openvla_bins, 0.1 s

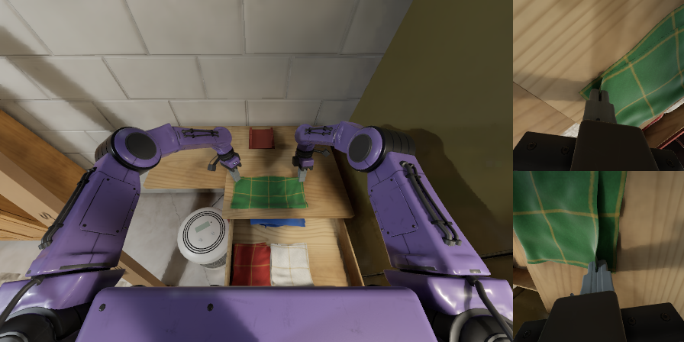R 206 34 786, 4 82 57, -13 -56 82, 2. L -91 32 786, 24 75 62, 66 34 -67, 2. Base. Head 0 54. Camera 1530, 0 -58 -81

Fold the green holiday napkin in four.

128 128 128 128 128 128 0 128 128 128 128 128 128 0 128 128 128 128 128
